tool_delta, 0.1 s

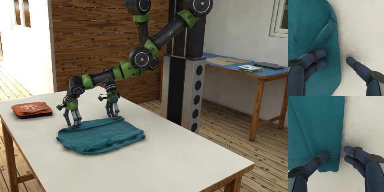R -161 586 1474, 5 100 -5, -55 7 83, 34, tips 0 -26 146, 12 25 147, -12 25 147. L -364 587 1332, 5 100 -5, -76 7 65, 42, tips 0 30 145, 12 -29 146, -12 -29 146. Base. Camera 609, 1 30 95, 100 -3 0

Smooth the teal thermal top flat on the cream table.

R500500503500500500499t500500499i500500500m500500500 L500500503500500500501t500500500i500500500m500500500 B500500500
